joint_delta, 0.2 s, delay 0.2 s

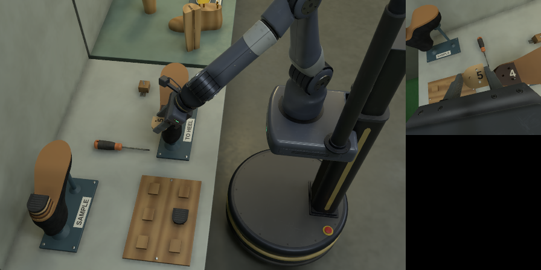R joints -38 25 93 -39 36 -115, 522 254 1059, 62 1 -79, 1 -100 -1, 51. Torso joints 526. Base. Camera 291 1036 2067, 7 -60 -80, -99 -13 0

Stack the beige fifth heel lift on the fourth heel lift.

R582440594510432439487
